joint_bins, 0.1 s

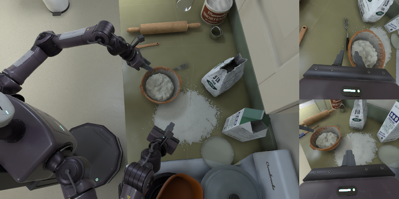R joints 92 115 -64 135 -59 5 -70, 437 -392 171, 78 11 -62, 14 -99 0, 0. L joints 84 9 -62 72 -72 -16 -63, 614 -125 108, 37 -53 -76, -51 -80 32, 34. Torso joints 649. Camera 263 -418 1011, 23 19 -95, 64 -77 0

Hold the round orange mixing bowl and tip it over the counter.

128 128 128 128 128 128 128 0 126 124 125 121 135 128 123 78 128
